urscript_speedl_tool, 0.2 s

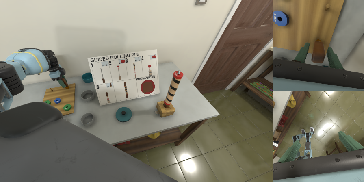R 428 166 -2, 0 100 0, 91 0 -42, 110. L -519 512 538, -1 100 0, -33 0 94, 51. Base. Head 25 48. Camera 571, 0 74 67, 100 0 0

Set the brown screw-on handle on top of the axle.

speedl(in_tool([0.000, 0.000, 0.000, 0.00, 0.00, 0.00]), a=5) # right
rq_move(0) # right
speedl(in_tool([0.001, -0.005, 0.001, 0.00, 0.00, 0.00]), a=5) # left
rq_move(218) # left
set_base([0.000, 0.000, 0.00])
set_head([0.00, 0.00])
